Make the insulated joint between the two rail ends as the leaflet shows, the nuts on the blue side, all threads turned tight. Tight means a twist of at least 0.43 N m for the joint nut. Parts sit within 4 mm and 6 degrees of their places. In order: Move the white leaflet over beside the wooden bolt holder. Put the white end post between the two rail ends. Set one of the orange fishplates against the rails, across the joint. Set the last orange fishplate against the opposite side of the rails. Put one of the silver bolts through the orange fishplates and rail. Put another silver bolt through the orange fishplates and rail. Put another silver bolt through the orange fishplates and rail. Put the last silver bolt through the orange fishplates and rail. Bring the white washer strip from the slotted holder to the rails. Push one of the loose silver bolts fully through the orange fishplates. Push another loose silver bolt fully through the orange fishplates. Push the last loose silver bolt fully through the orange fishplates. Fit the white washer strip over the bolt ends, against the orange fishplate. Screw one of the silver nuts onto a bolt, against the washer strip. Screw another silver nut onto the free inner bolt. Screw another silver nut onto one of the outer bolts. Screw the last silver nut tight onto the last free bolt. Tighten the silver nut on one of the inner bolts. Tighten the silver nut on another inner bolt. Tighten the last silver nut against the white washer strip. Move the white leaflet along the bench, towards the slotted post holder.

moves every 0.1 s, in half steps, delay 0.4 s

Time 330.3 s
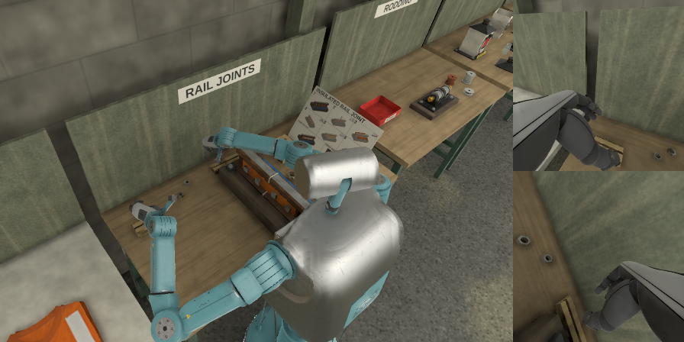C547 R474791540519594528417500556024t515520624i515574625m506544574e555741494 L426771448512571569598500482071t515496624i524410625m506410625e459767345

B500547501
B500537501
B500525500
B500512500
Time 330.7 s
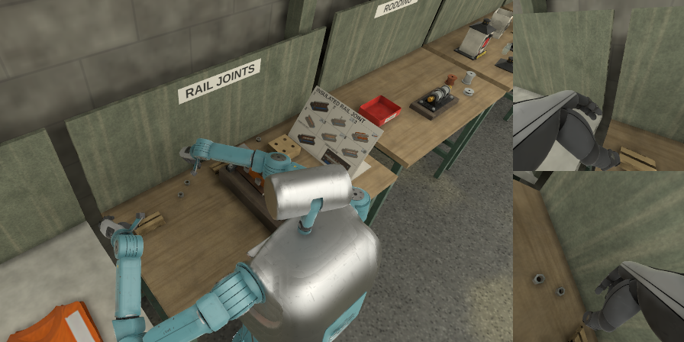C547 R453791522519594528417500556024t515520624i515574625m506544574e534741476 L405771431512571570598500482071t515496624i524410625m506410625e439767327

hold
hold
hold
hold
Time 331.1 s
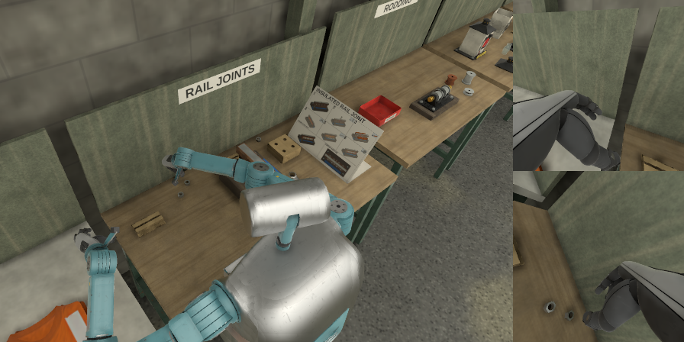C547 R439791510519594528417500556024t515520624i515574625m506544574e520741465 L391771419512571570598500483071t515496624i524410625m506410625e426767316

hold
hold
hold
R500506500e500510500 L500506500e503510503
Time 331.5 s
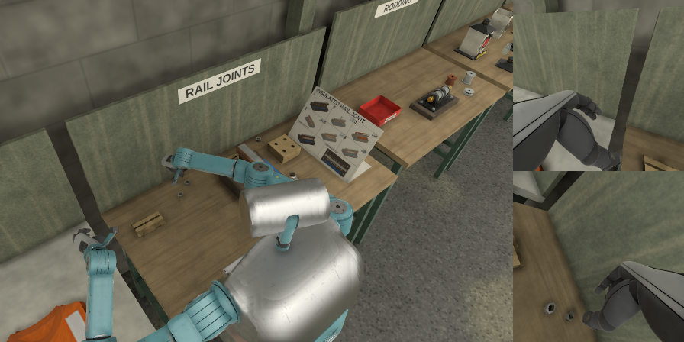C547 R439791511519594528417500556024t515520624i515574625m506544574e520741465 L391771419512571569598500483071t515496624i524410625m506410625e425767315

R500520500e500532503 L498520501e505532509
R498538501e501556507 L498536501e505552512
R498552501499500498500e500570510 L498550501499500498500e505564512
R498556501e500574513 L498554501e506568511
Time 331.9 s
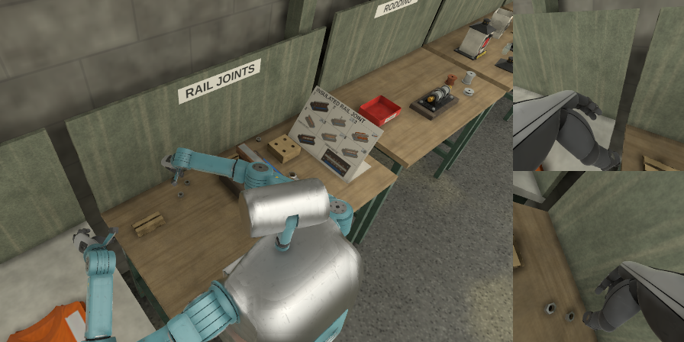C547 R439791511519594528417500556024t515520624i515574625m506544574e520741465 L391771419512571570598500483071t515496624i524410625m506410625e425767315

R500550500e501572514 L500550500e505564509
R500546500e503570513 L500546500e504558507
R500542500e502568512 L500542500e502556509
R500540500e502566512 L500540500e502554509
